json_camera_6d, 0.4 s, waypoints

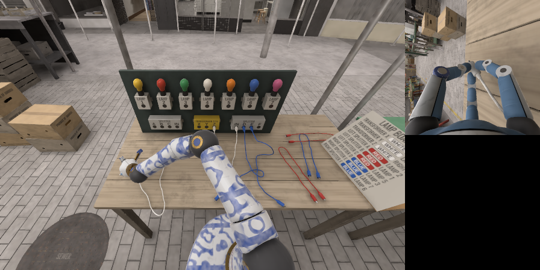R -418 160 840, -62 0 78, 40 86 32, 12, tips 0 -11 145, 14 6 146, -14 6 146. Base. Head 0 46. Camera 774, 0 -70 -72
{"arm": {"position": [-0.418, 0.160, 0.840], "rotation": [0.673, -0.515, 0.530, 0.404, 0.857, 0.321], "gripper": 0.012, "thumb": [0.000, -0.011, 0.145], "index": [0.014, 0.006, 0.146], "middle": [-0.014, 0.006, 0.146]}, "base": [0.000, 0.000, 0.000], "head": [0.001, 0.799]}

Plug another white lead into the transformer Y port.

{"arm": {"position": [-0.417, 0.034, 0.751], "rotation": [0.632, -0.540, 0.555, 0.384, 0.841, 0.381], "gripper": 0.000, "thumb": [0.000, -0.011, 0.145], "index": [0.010, 0.006, 0.144], "middle": [-0.009, 0.005, 0.145]}, "base": [0.000, 0.000, 0.000], "head": [0.001, 0.799]}
